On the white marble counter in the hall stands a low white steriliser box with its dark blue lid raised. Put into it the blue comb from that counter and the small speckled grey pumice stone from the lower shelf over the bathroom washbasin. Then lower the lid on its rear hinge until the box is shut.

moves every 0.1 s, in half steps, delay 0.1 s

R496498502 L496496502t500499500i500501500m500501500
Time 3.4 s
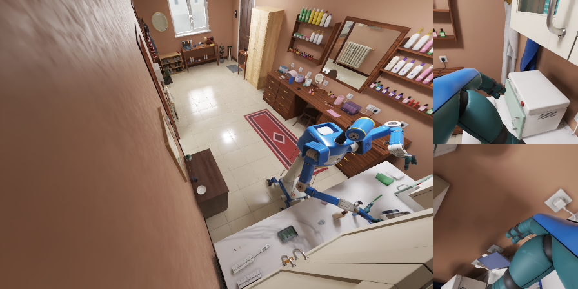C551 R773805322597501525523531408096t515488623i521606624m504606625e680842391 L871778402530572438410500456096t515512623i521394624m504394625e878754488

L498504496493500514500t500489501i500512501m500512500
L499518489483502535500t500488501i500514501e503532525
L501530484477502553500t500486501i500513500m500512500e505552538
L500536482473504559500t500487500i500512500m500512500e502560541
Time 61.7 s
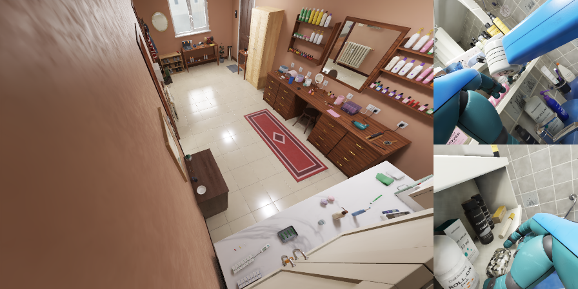C551 R078822408517550415402500480037t516511624i515582625m506544575e054811526 L115820475477584451536554576096t515512623i521394624m504394625e158856565

Ri500495500
Rt500503500i500495500
Rt500504500i500495500
Rt499500500i500499500
Rt500505499i500495499m500500499
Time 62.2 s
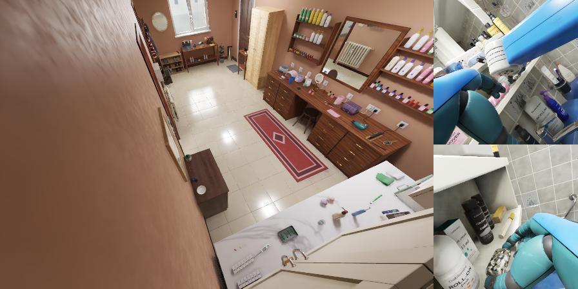C551 R078822408517550415402500480031t515514624i515575625m506544574e054811526 L115820475477584451536554576096t515512623i521394624m504394625e158856565

Rt501510499i501490499m500500497
Rt501513498i501488498
Ri501488498m500500497
Rt501515498i501486497m500500497
Rm500500497
Rm500500497
Rt501514498m500500497
hold
R498496505i502487498m500500497
R496484511
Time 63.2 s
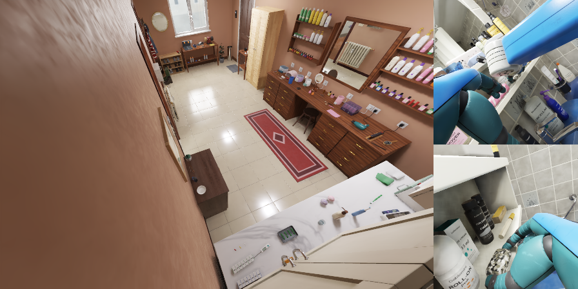C551 R078822408517550415402500480029t515515624i515574625m506544567e054811526 L115820475477584451536554576096t515512623i521394624m504394625e158856565

R493472519
R490470536m500501498
R486478555
R481488576e449552522
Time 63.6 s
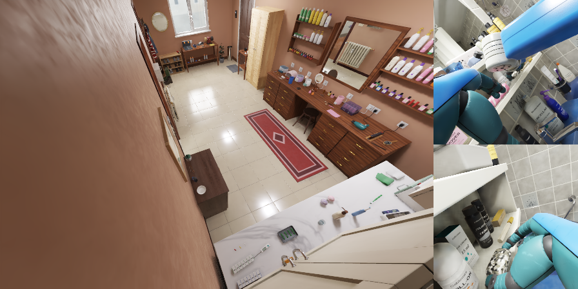C551 R077818413517550415402500480030t515515624i516575625m506545564e050816528 L115820474477584451536554576096t515512623i521394624m504394625e159856565

R478492588e428544521
R474496594e422540522
R471502598503498501500
R464506597511492504500
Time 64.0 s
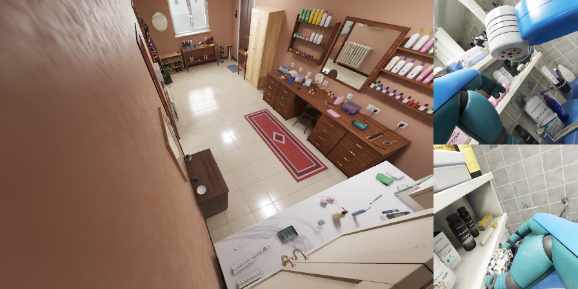C551 R074817427517550415402500480030t515515624i516575625m506545563e040823532 L115820475476584451536555576096t515512623i521394624m504394625e159855565

R456506594518486505500
R450508595521482508500
R447512598521482508500
R445514599522482509500
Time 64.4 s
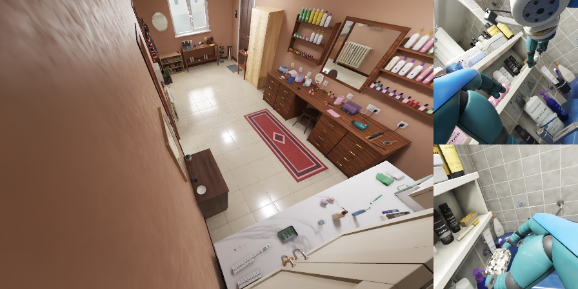C551 R067819445522558422404500473030t515515624i516575625m506545563e028832540 L115820475476584451536554576096t515512623i521394624m504394625e158856564

R443512598522482509500
R444512597522482509500e434520552
R446514596521482508500e435514553
R446514596521482508500
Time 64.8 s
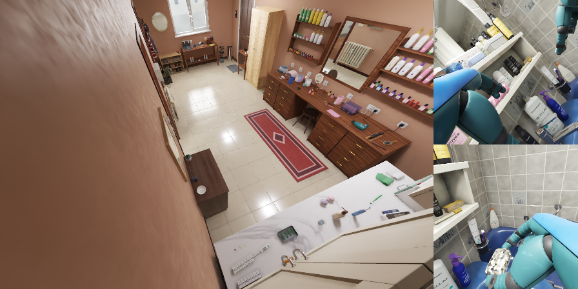C551 R056822464527570433408499461030t515515624i516575625m506545563e015838551 L115820475477584451536554576096t515512623i521394624m504394625e158856564

R448512591521482508500
R466508563516488506500
R485504529
hold
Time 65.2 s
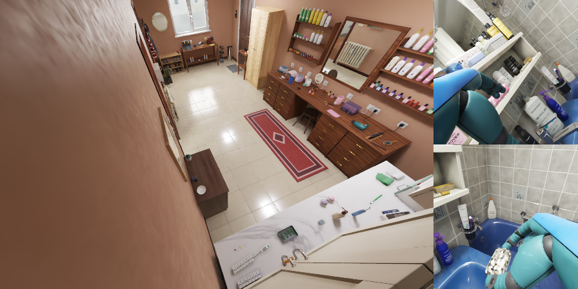C551 R047825481531579446413500451030t515515624i516575625m506545563e005840561 L115820475477584451536555576096t515512623i521394624m504394625e159856565

R502500499501500502500
hold
Re512508503
Re543528511
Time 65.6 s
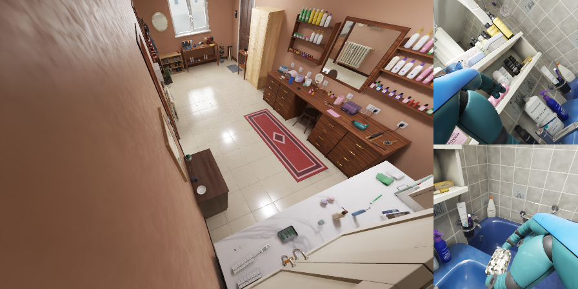C551 R047825481530579447413500451030t515515624i516575625m506545563e005840561 L115820474477584451536554576096t515512623i521394624m504394625e159856565

R502498504e570544517
Re585548519
Re589542520
Re592536521
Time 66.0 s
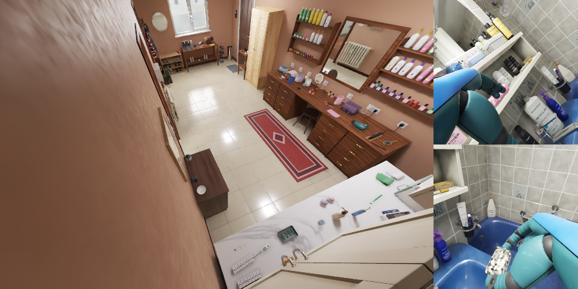C551 R047825481530579447413500451030t515515624i516575625m506545563e016847563 L115820475477584451536554576096t515512623i521394624m504394625e158856565

Re594528521
Re596522521
Re599516522
Re590510517
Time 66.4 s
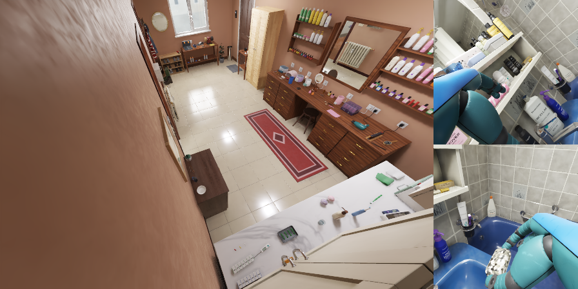C551 R047825481531579447413500450030t515515624i516575625m506545563e039853568 L115820475477584451536554576096t515512623i521394624m504394625e158856565

hold
hold
hold
hold
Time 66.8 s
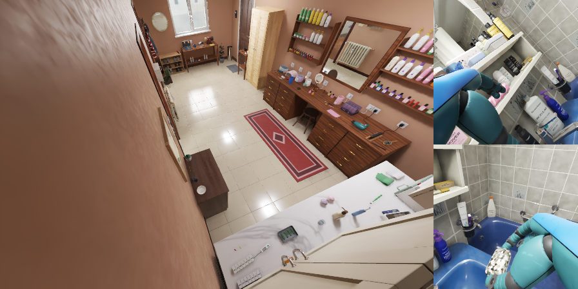C551 R048825481530579447413500451030t515515624i516575625m506545563e045854569 L115820475477584451536554576096t515512623i521394624m504394625e158856564

hold
hold
B498501495
B494503485
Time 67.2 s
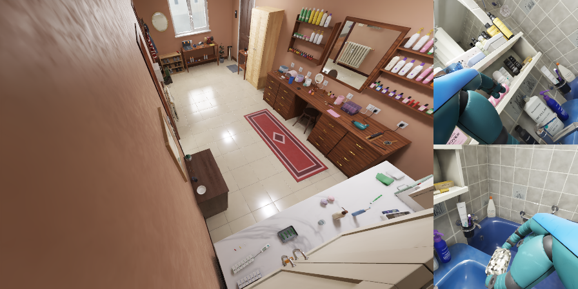C551 R047825481530579447413500451030t515515624i516575625m506545563e045854569 L115820475477584451536554576096t515512623i521394624m504394625e158856564

B490505473
B486507461
B482509451
B478512441
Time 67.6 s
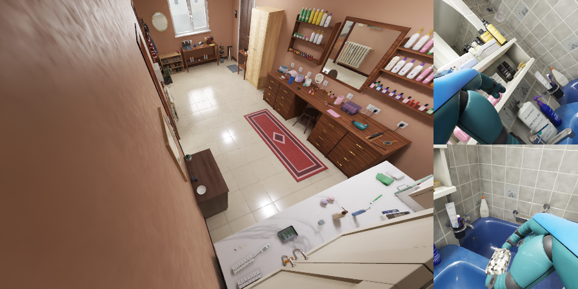C551 R040825488526579445410500457030t515515624i516575625m506545563e044854577 L107820477473584453541554573096t515512623i521394624m504394625e157856564

B475513433
R502498504 B473515426
B472516422
B471517419
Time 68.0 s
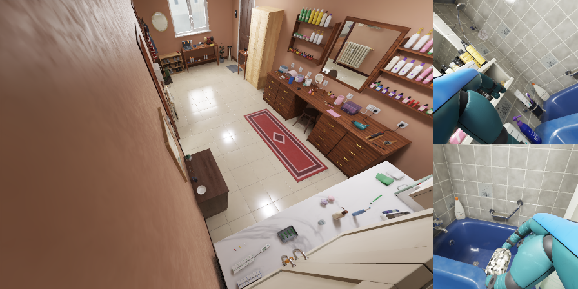C551 R024825511516579441403500474030t515515624i516575625m506545563e045854596 L088820487465584458554554564096t515512623i521394624m504394625e153856563

B470516418
B470516419
B471516421
B473515426
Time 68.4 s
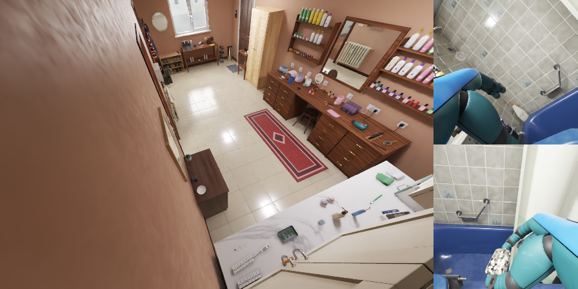C551 R010825542502579439400500497030t515515624i516575625m506545563e050854620 L067820504456584468567554550096t515512623i521394624m504394625e148856562

B476513433
B479511441
B482509451
B485507461
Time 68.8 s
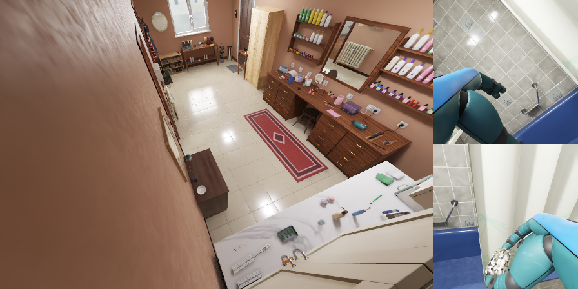C551 R004825572488579440402500519030t515515624i516575625m506545563e061854642 L052820523450584478576554535096t515512623i521394624m504394625e142856563

B490505473
B495503485
hold
hold
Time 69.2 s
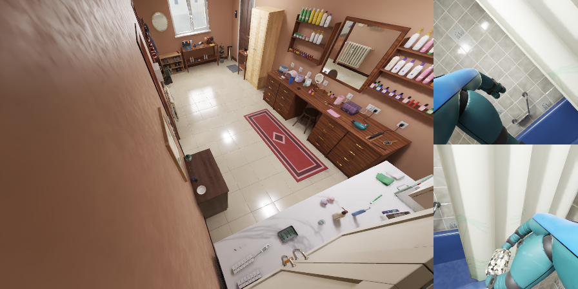C551 R004825582484579441403500526030t515515624i516575625m506545563e064854647 L048820530449584481578555529096t515512623i521394624m504394625e141856564

hold
hold
hold
B499500500
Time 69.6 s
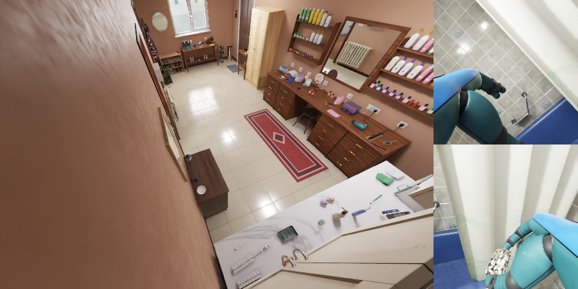C551 R004825582484579441403500526030t515515624i516575625m506545563e064854647 L047820530449584481579554529096t515512623i521394624m504394625e141856564

B492500497
B480500491
B465501485
B452501480
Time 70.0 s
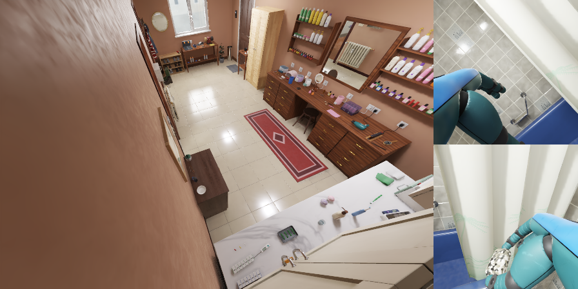C551 R005826584484580441404500527030t515515624i516575625m506545563e066854650 L048821532449584482579554529096t515512623i521394624m504394625e143856566

B444502476
Rt502514498 B439502474
B437502473
B439501474
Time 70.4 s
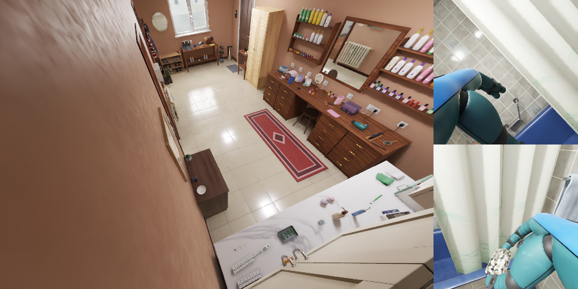C551 R020824608480579442405500533030t515515624i516575625m506545563e084854667 L060820553447584485580555523096t515512623i521394624m504394625e155856579

B447501478
B458501483
B472501488
B486500494
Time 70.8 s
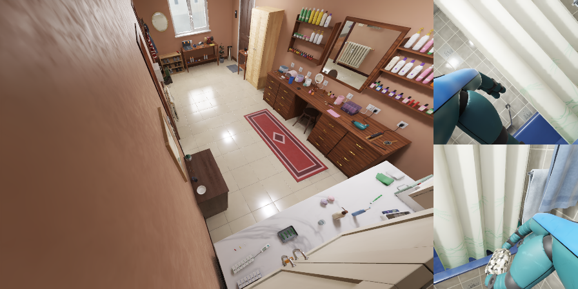C551 R036824629476579443408500539030t516515624i516575625m506545563e103854684 L072820572447584488582555518096t515512623i521394624m504394625e169856591

B491499495
B482496491
B467493485
B454490479
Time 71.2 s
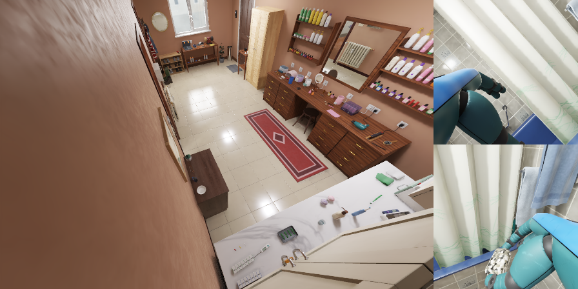C551 R038826634475580445409500541030t516515624i516575625m506545563e109854690 L073821575447584490583554517096t515512623i521394624m504394625e172856595

B445489474
B439488472
B439489471
B444490472
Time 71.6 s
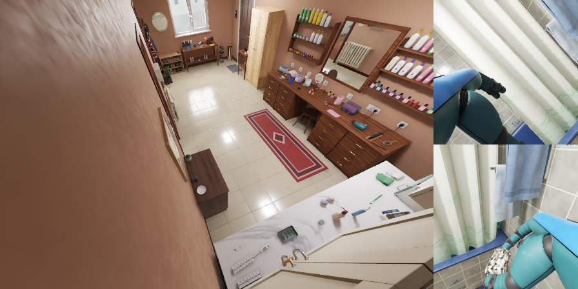C551 R053825661471579446412500547030t516515624i516575625m506545563e127854709 L084820600446584493583555510096t515512623i521394624m504394625e183856611

B450491476
B462492482
B476495489
hold
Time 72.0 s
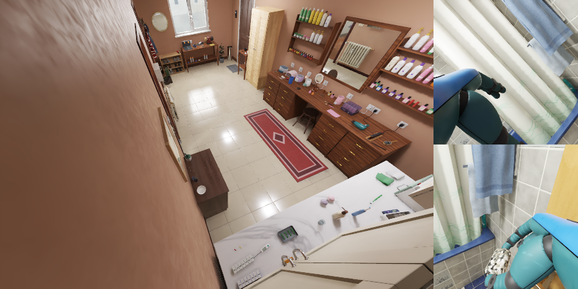C551 R069824683467579448415500553030t516515624i516575625m506545563e145854726 L095820620445584497584555505096t515512623i521394624m504394625e195856624

B495500499
B493500500
B487500500
B482500501
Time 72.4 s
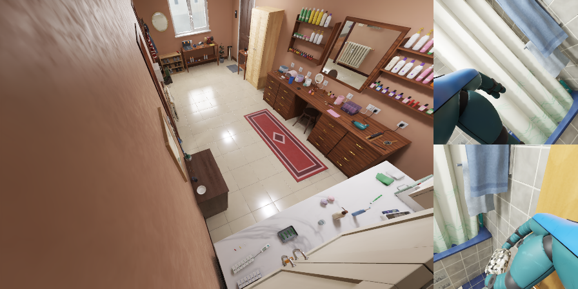C551 R070826685468580449416500554030t516515624i516575625m506545563e150854729 L096821622446584498584554504096t515512623i521394624m504394625e199856627

B476500501
B470500500
B466500500
B461500500
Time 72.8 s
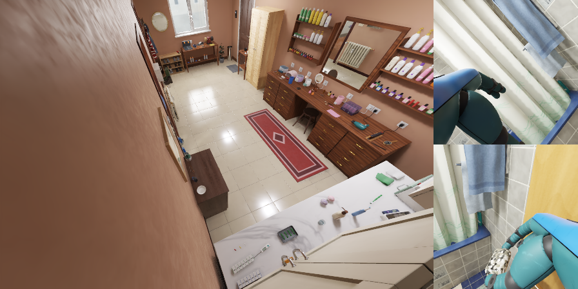C551 R081825689467579448416500554030t516515624i516575625m506545563e157854732 L107820626445584498584555504096t515512623i521394624m504394625e206856630

B457500500
Rt500514498i501486497 B452500500
B447500500
B443500500
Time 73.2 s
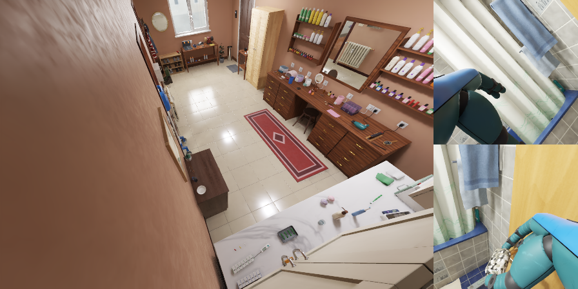C551 R095826695468579449416500554030t516515624i516575625m506545563e173854739 L121821632446584498584554504096t515512623i521394624m504394625e222856636

B440500500
B437500500
B433500500
B430500500
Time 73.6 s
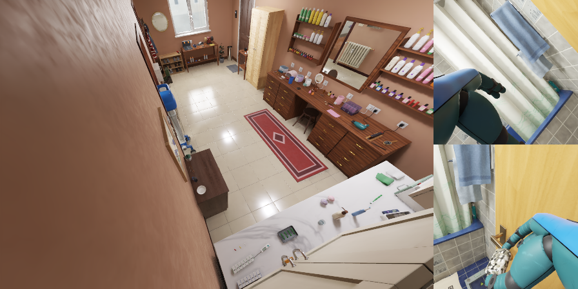C551 R119825705467579448416500554030t516515624i515575625m506545563e196854748 L145820642446584497584555504096t515512623i521394624m504394625e244856646

B429500500
B427500500
B424500500
B423500500
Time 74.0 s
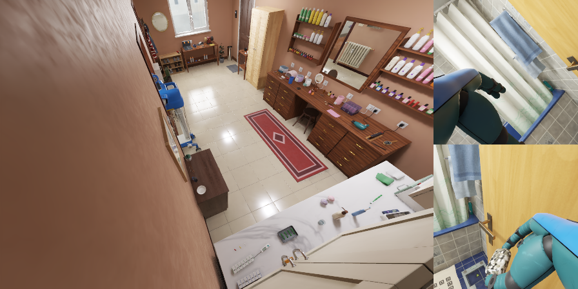C551 R146825716467579448416500554030t516515624i515575625m506545563e223854760 L172820653446584497584555504096t515512623i521394624m504394625e272856657

B422500500
B421500500
B421500500
B422500500
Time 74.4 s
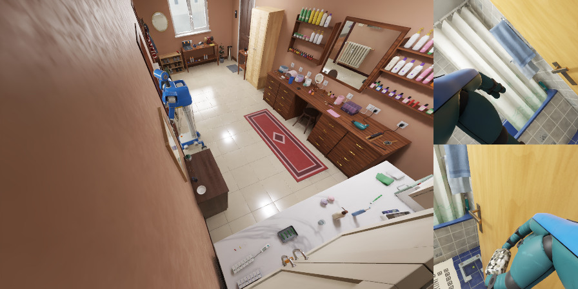C551 R181824731467579448416500554030t516515624i515575625m506545563e260854775 L207820668445584497584555504096t515512623i521394624m504394625e309856673

B422500500
B424500500
B425500500
B425500500
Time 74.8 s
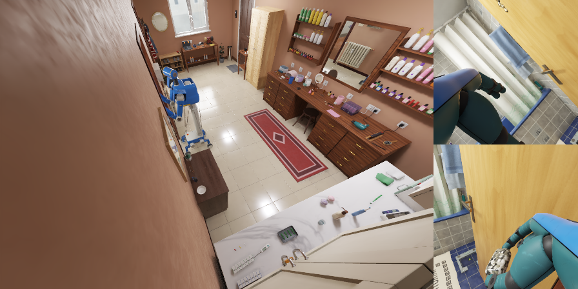C551 R209825742467579449416500554030t516515624i515575625m506545563e290854788 L235821680446584498584554504096t515512623i521394624m504394625e338856685

B427500500
B430500500
B433500500
B435500500
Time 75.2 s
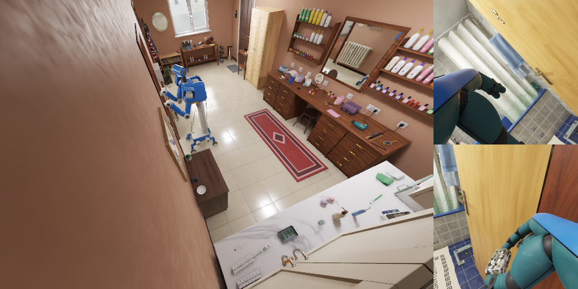C551 R238825755467579448416500554030t516515624i515575625m506545563e317854799 L263820692445584497584555504096t515512623i521394624m504394625e366856697

B438500500
B442500500
B446500500
B451500500
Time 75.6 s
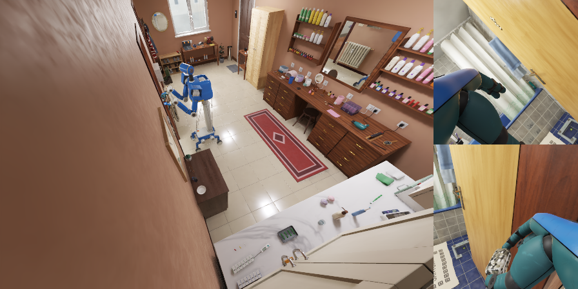C551 R261825764467579448416500554030t516515624i515575625m506545563e339854809 L286820701445584497584555504096t515512623i521394624m504394625e388856706

B455500500
Rt499514499 B459500500
B464500501
B469500501
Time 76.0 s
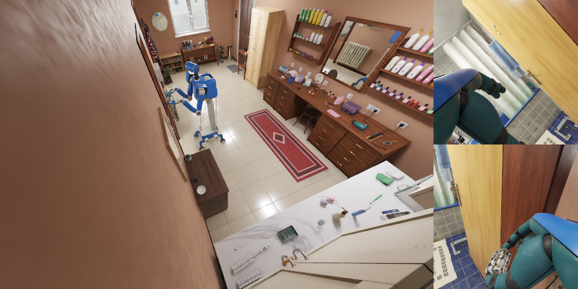C551 R277825771467579448416500554030t515515624i515574625m506545563e355854815 L303820708446584497584555504096t515512623i521394624m504394625e404856713

B474500500
B479500500
Rt502515498 B485500500
B490500500
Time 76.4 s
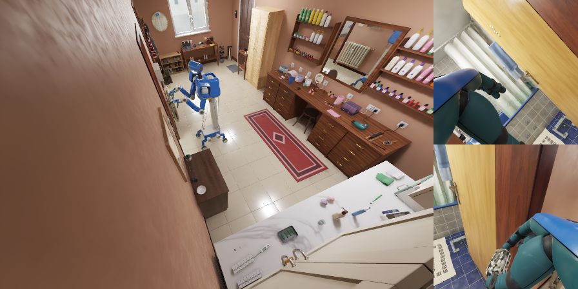C551 R286825775467579448415500553030t514515625i515574625m506545563e363854818 L312820712445584497584555504096t515512623i521394624m504394625e411856716

hold
B496502502
B492505506
B484509512
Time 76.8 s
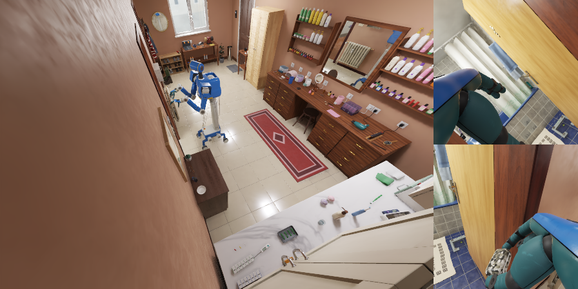C551 R289825776467579448415500553030t515515625i515574625m506545563e365854819 L315820713446584497584554505096t515512623i521394624m504394625e414856717

B476513518
B468517524
B462520529
B456523534
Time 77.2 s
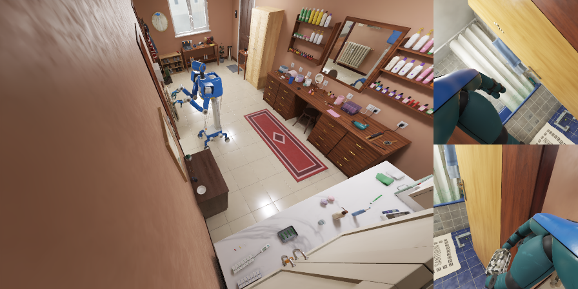C551 R299826768470579447413500549030t515515625i515574625m506545563e375854815 L328821707446584495584554508096t515512623i521394624m504394625e429856715

B450526538
B445529542
B441530545
B438531547
